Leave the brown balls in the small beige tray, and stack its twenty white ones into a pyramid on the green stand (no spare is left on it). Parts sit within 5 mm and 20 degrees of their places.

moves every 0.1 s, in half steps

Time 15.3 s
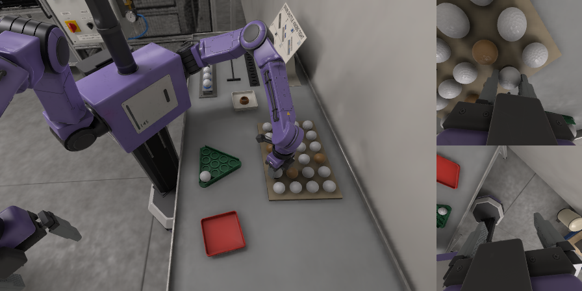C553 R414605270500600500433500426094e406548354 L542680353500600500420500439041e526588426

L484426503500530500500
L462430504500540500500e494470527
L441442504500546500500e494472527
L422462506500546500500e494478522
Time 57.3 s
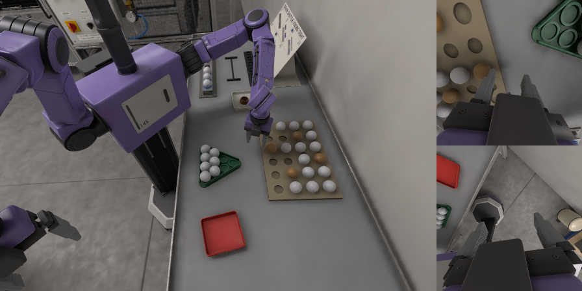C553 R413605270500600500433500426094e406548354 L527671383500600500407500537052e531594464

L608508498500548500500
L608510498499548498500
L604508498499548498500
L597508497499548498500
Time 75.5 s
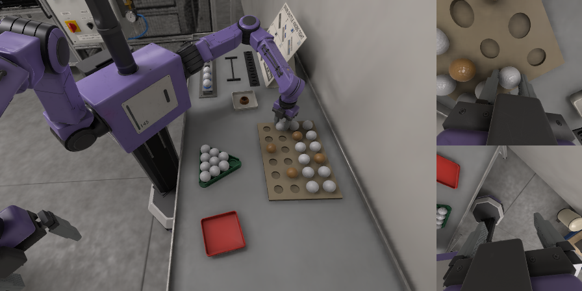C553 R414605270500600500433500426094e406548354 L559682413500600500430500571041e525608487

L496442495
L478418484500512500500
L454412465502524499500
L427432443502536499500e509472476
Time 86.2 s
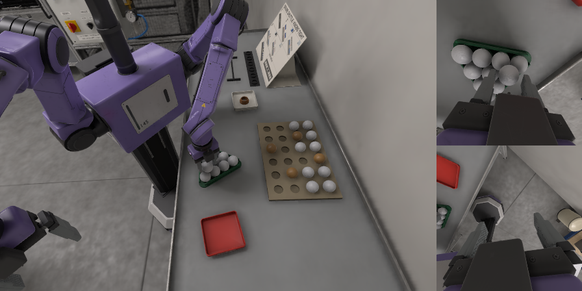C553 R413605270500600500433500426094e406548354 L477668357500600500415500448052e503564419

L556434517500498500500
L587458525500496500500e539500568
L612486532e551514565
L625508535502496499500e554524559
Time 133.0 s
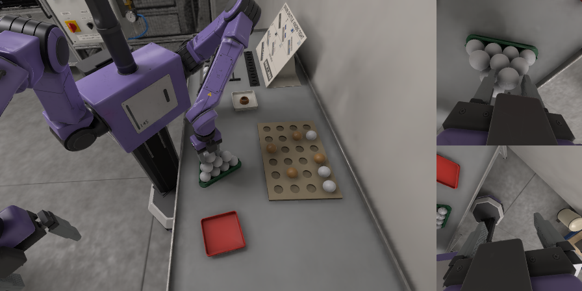C553 R413605270500600500433500426094e406548354 L480664362500600500414500448052e513568428

hold
L501496502
L501472502
L506446499
L533434496499504498500e504488540
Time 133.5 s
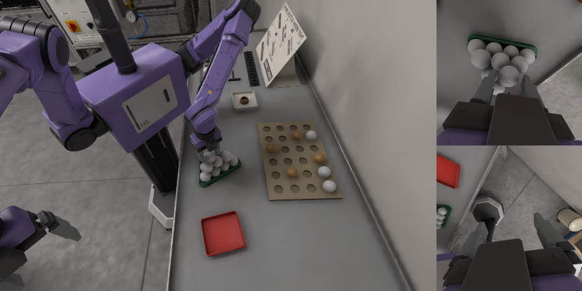C553 R414605270500600500433500426094e406548354 L480662362500600500414500449052e513567429

L567440494498508496500e517502545
L603468492498512495500e535522544
L627498490498514495500
L639520489498516495500
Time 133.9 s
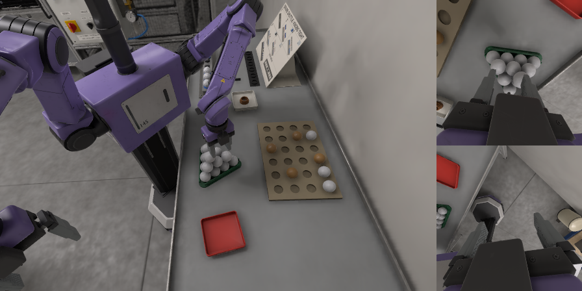C553 R413605271500600500433500426094e406548354 L494654361502600498411501453052e517569437

L644532489498516495500
L644534489498516495500e542552521
L645536491497514493500e540556517
L646536490497514493500
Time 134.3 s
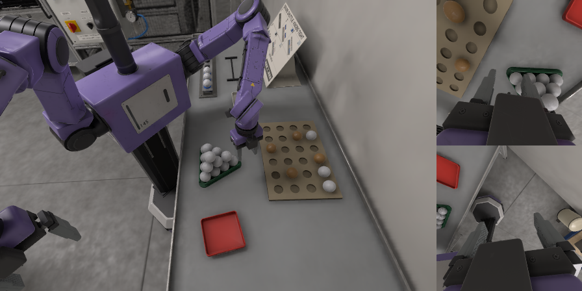C553 R413605270500600500433500426094e406548354 L517658359504600497408502462052e524577440

L646536490497516493500
L646534488497516493500
L646534488497516493500e524552494
L646534488497514493500e523556488
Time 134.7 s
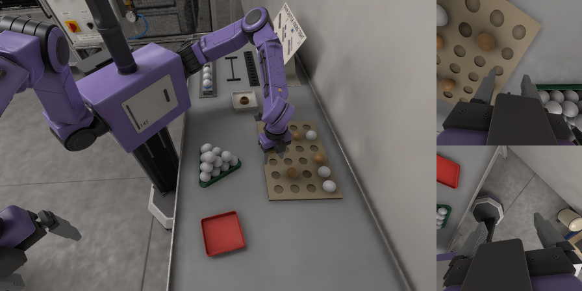C553 R414605270500600500433500426094e406548354 L538663358506600495405504469052e528585440

L646534488497514493500e520558480
L646532488497514493500e515556474
L646528488497516493500e510556463
L641522488497516493500e505556456
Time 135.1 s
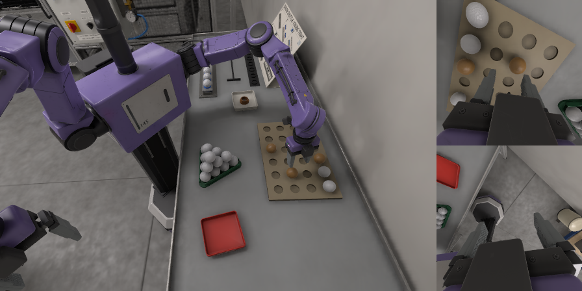C553 R414605271500600500433500426094e406548354 L564669356509599493403507478052e531595436

L631518490497516493500e502556449
L609512489497514493500e496550451
L584510492497510493500
L552504495
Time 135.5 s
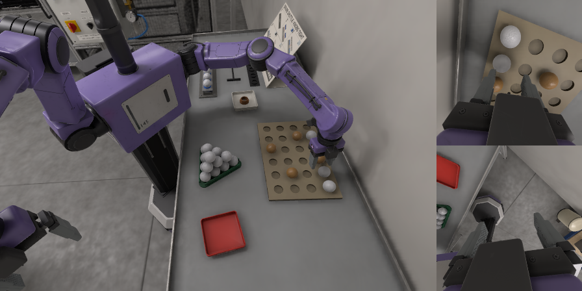C553 R414605270500600500433500426094e406548354 L584672355511599491402510485052e531603428

hold
L507500497
L501500497499502498500
hold
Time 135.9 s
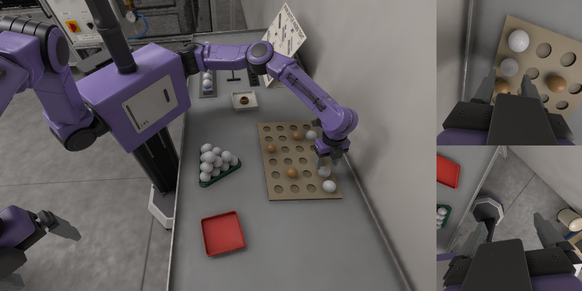C553 R413605270500600500433500426094e406548354 L587672354512599490402511486052e531605426

hold
hold
L503524497
L507546495
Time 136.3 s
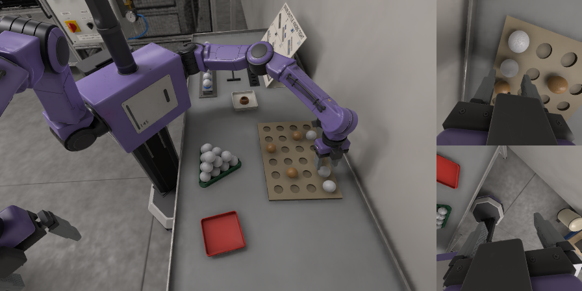C553 R413605271500600500433500426094e406548354 L587674354513599490401511487052e531605426

L508558492
L507552495
L505536496
L504524498
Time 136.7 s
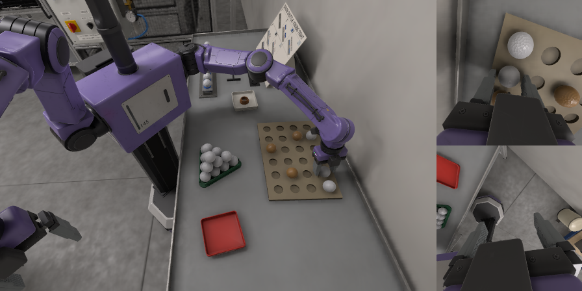C553 R414605270500600500433500426094e406548354 L588682353512599490401511487052e530610423

hold
L500506500500500500460
L500500500500500500460
L500498500500500500460
hold
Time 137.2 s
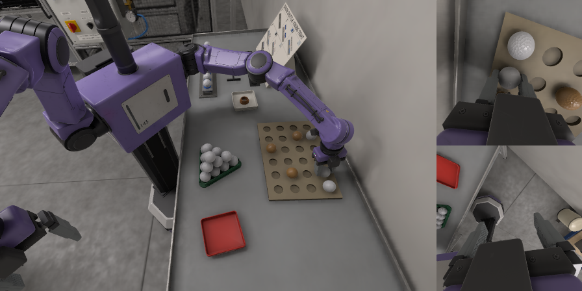C553 R414605270500600500433500426094e406548354 L588683353512599490401511487041e530611422

L500492500
L500470500
L496444500
L479418503503506501500
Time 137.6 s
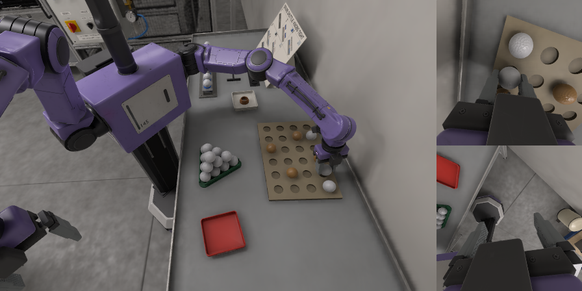C553 R414605270500600500433500426094e406548354 L588678353513599490401511487041e530609423

L456406509505514502500e507444541
L423414514505520502500
L394430518506522504500
L375450520506524504500
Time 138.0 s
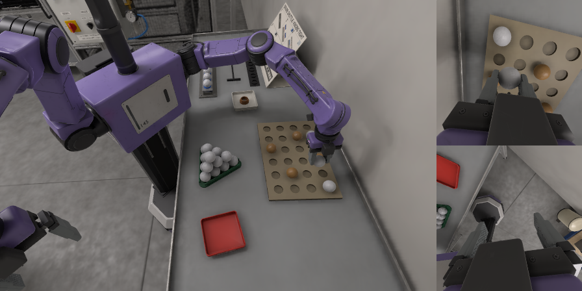C553 R414605270500600500433500426094e406548354 L576664355511599491401511498041e531599432

L365462522509524505500
L362470524509524505500e496456556
L360472524507522506500e495462548
L360474524507522506500e493466543
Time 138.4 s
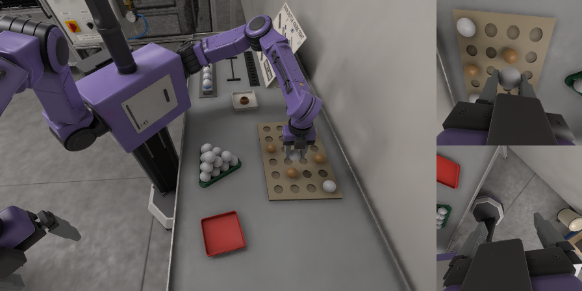C553 R413605270500600500433500426094e406548354 L554659358509599494401509511041e531591441

L360474524507522506500e490468533
L359474523507524506500e489468525
L359474523506524504500e487468519
L359474523506524504500e486468513
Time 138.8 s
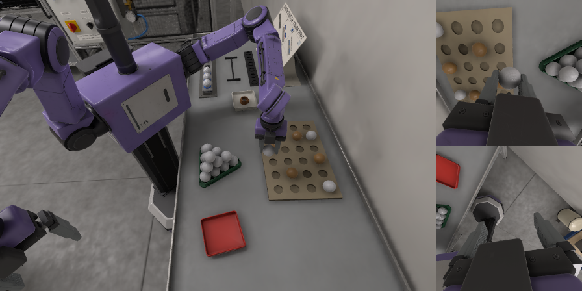C553 R414604270500600500433500426094e406548354 L534655361506600495403507522041e529585446

L360476524506524504500
L357480523505524507500
L360486524505524507500
L362494524505522507500e484476483
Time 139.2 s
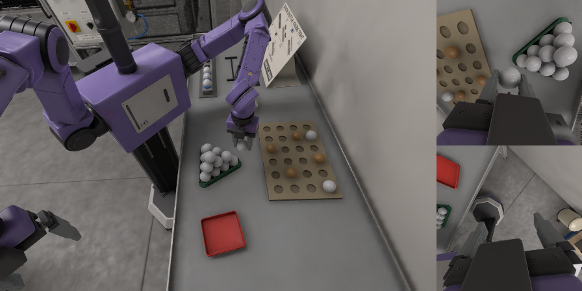C553 R413605270500600500433500426094e406548354 L509652365504600497407504537041e526580447

L372498521505522507500e486480478
L392502519504520505500e490486476
L417502515504518505500
L449504509
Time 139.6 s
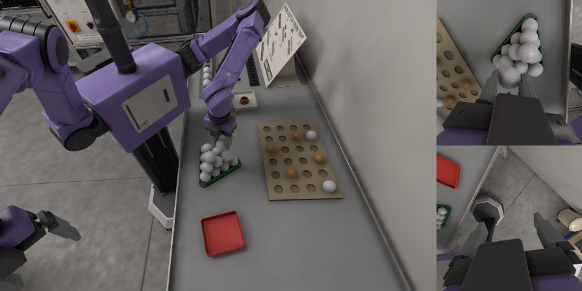C553 R413605270500600500433500426094e406548354 L492652368501600500412501547041e524577444

L474502505
hold
hold
hold
hold
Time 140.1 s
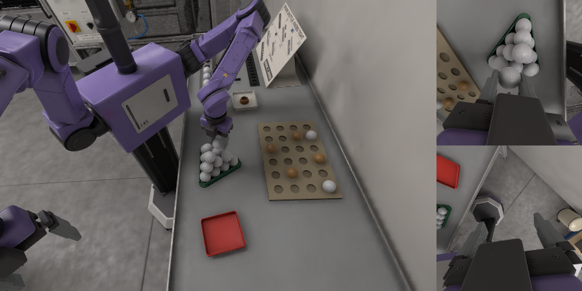C553 R414605270500600500433500426094e406548354 L490652369500600500412500548041e524576442

L502526499
L502552499
L502564499
L502556499e513528485
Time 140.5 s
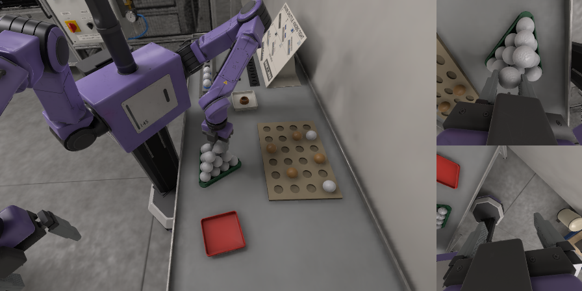C553 R413605270500600500433500426094e406548354 L490659368500600500412500548041e524578440

L500540500e511522491
L500526500
hold
L500506500500500500511
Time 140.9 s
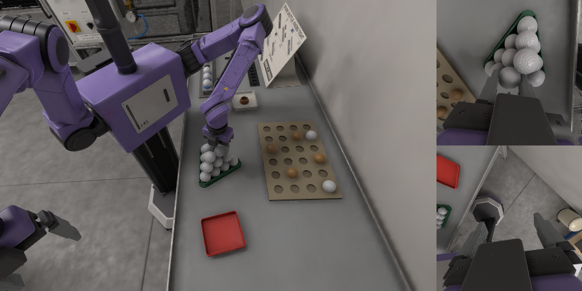C553 R413604270500600500433500426094e406548354 L490664369500600500412500548044e526581439

hold
hold
hold
L501496502
L501474502
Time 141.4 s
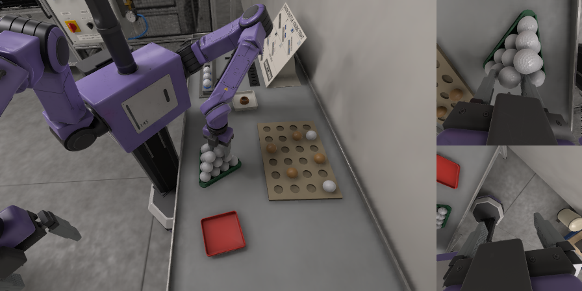C553 R413605270500600500433500426094e406548354 L490664369500600500412500548052e526581439

L504450500498498501500
L526434491497486497500
L554438483494470496500
L586466473493460494500e499494522
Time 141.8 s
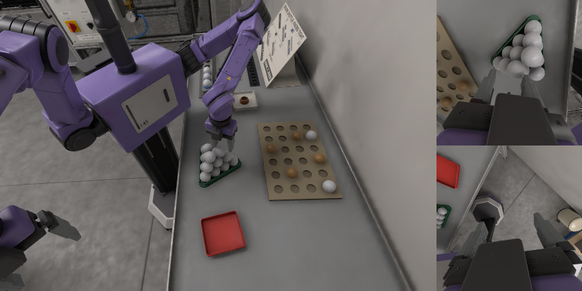C553 R413605271500600500433500426094e406548354 L495654367502600498408502539052e524577443

L610496467490454493500e508512514
L624520463490454493500e513522505
L630530463490454493500e514524498
L630534463490454493500e514526492
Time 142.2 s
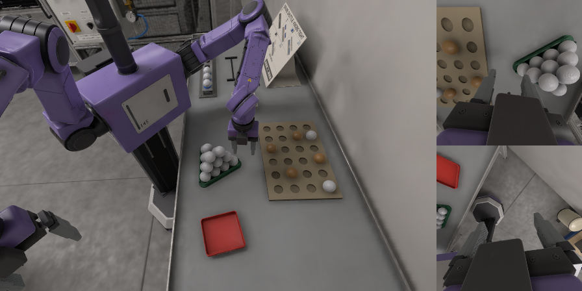C553 R414605270500600500433500426094e406548354 L515657361506600494401506514052e526580444

L629534461488454492500e514528487
L629536461488452492500e512528484
L629534461486452493500e511530475
L630534463487454495500e510532474
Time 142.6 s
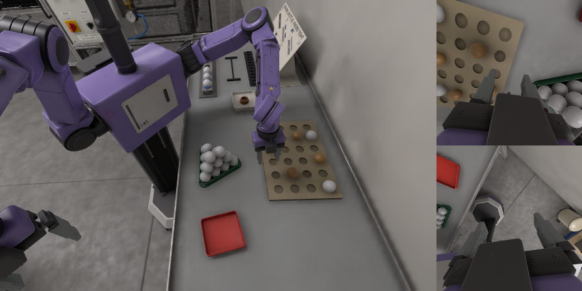C553 R413605270500600500433500426094e406548354 L536662355511599490401510487052e528584441

L630534463485454496500e509534472
L629536461485454496500e509538466
L629534461483454496500
L631530460483454496500
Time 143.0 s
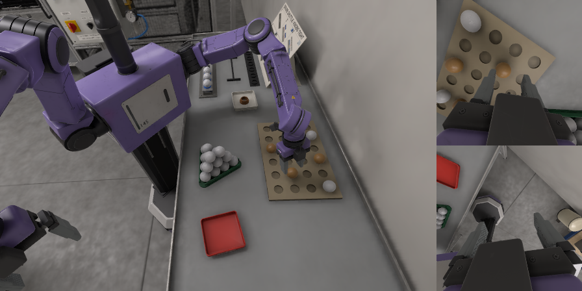C553 R413604270500600500433500426094e406548354 L557668348515598486408509461052e529590436

L629526461483454496500
L626520460481454497500
L619516463481456497500
L600512469483462496500e494550452
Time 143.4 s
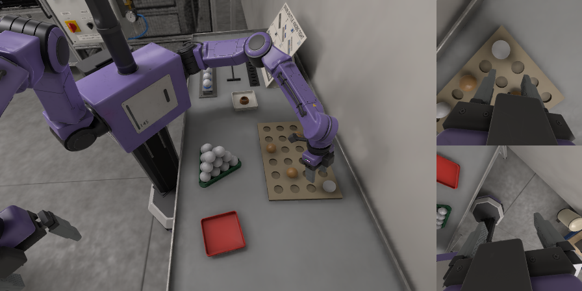C553 R414605270500600500433500426094e406548354 L577671342520596482421505439052e529597426

L575508476486468498500
L546504484490480498500
hold
L507502497497496499500
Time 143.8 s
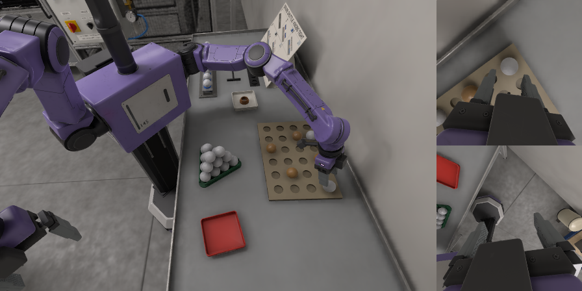C553 R414605270500600500433500426094e406548354 L585672340523595479429502430052e528603421

hold
L500500500
hold
L503512497
L509538492
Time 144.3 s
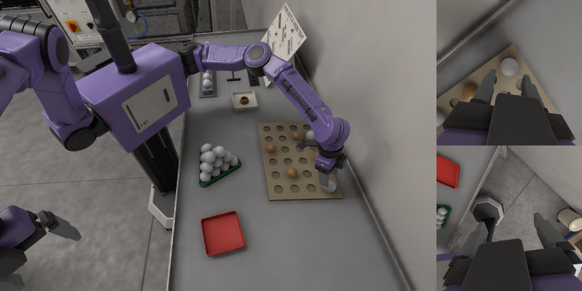C553 R413605270500600500433500426094e406548354 L585672340523595479429502430052e528603421

L514556487
L513560485
L512546488
L508530492
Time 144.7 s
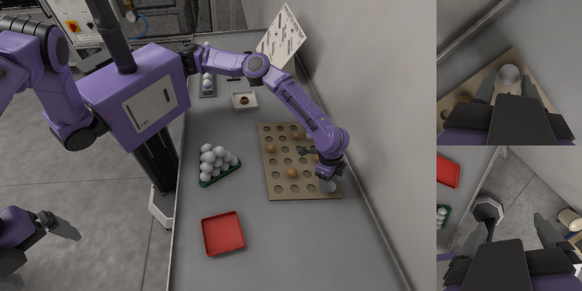C553 R414605270500600500433500426094e406548354 L587681338523595479429502430052e526610416

L503516497
L502508499
L500504500499500498460
L500502500499500498460
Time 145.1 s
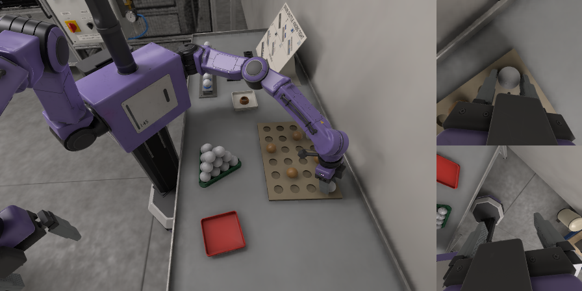C553 R413605270500600500433500426094e406548354 L588683337523595479429502430047e526612414

L500498500500500500490
L500498500500500500490
L500482500500500500490
L500456500
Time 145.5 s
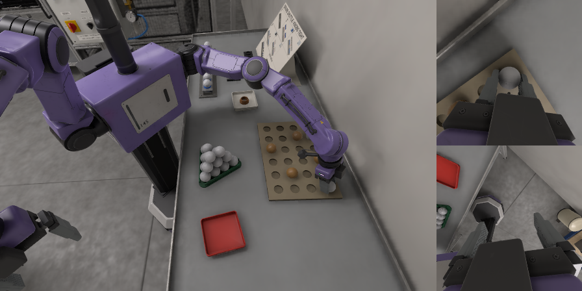C553 R414605270500600500433500426094e406548354 L588682337524595479429502430041e526612415

L489428505501500502500
L468408512504504505500e508440534
L439408520507506506500e512426552
L409424531510508507500e512420567
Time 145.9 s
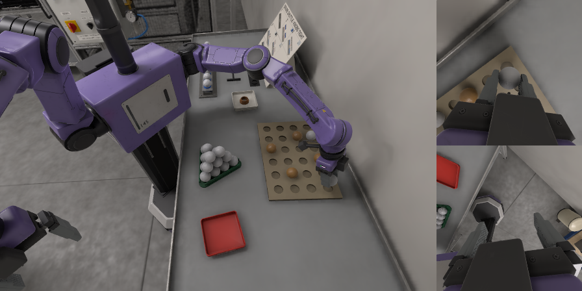C553 R414605270500600500433500426094e406548354 L584670339522595480428502431041e527603420

L384444540510508507500e509420575
L370462546510508507500e503424575
L364472549510508509500e497434567
L362476548510508509500e493442558
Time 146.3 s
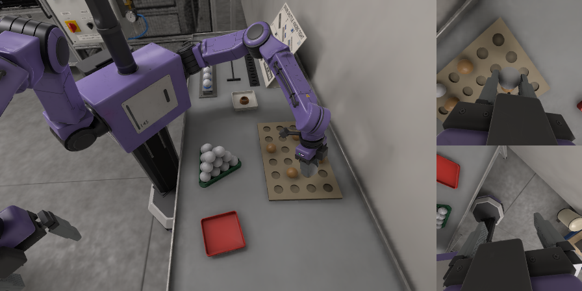C553 R413605270500600500433500426094e406548354 L565662345519597483425503434041e528590432

L362478548510506509500e489448551
L363476547510506509500e487452545
L364478549510508509500e485454540
L364478549510508509500e482458534
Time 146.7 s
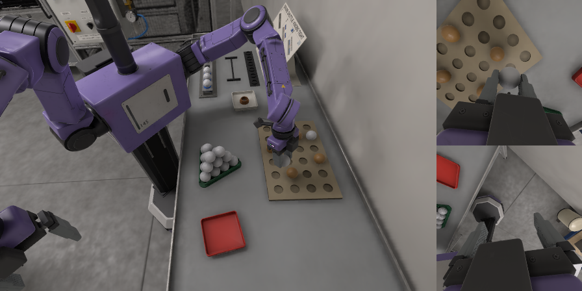C553 R413605270500600500433500426094e406548354 L542658352514598487422503437041e526582440

L362478548510508509500e480458529
L362476548508508509500e478460525
L362476548508508509500e477462521
L362478548508508509500e474462516
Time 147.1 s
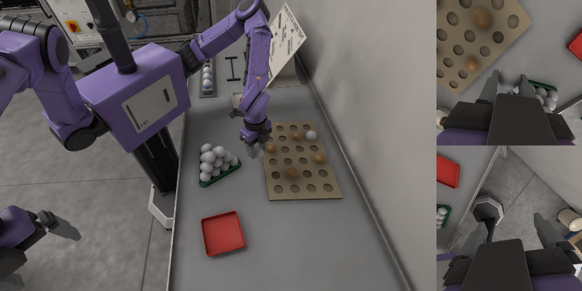C553 R413605270500600500433500426094e406548354 L520654360510599491420502441041e523575445

L362480548510508509500e474464509
L362486548510508509500e473466503
L366492548510508509500e474468496
L370498546508508509500e474470492
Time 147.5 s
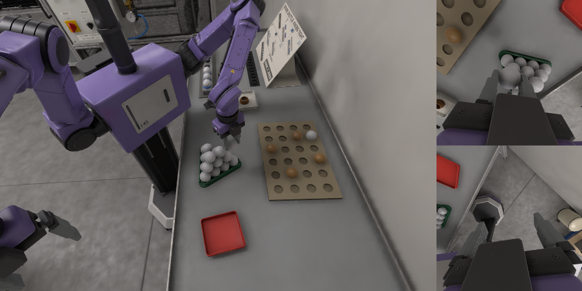C553 R413605270500600500433500426094e406548354 L498652368505600496417502444041e518569446

L384500540508508509500e476476486
L405504533506506508500e483482486
L435504522505504507500e488490488
L464502513
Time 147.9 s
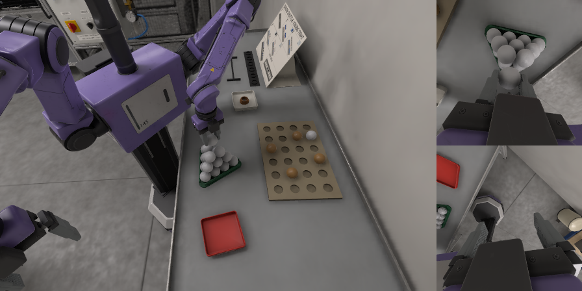C553 R413605270500600500433500426094e406548354 L482652373501600499415501447041e515565444

hold
hold
hold
hold
L499526498
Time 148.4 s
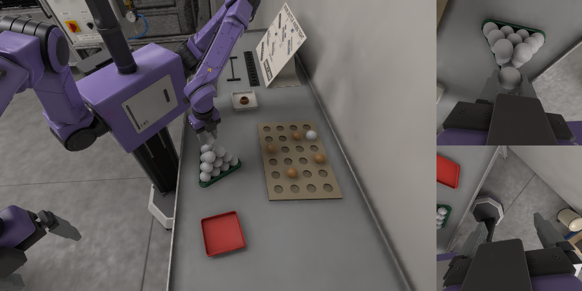C553 R413605270500600500433500426094e406548354 L480652374500600500415500448041e515565444

L497552497500502500500
L497564499
L499556498e511518471
L500540500
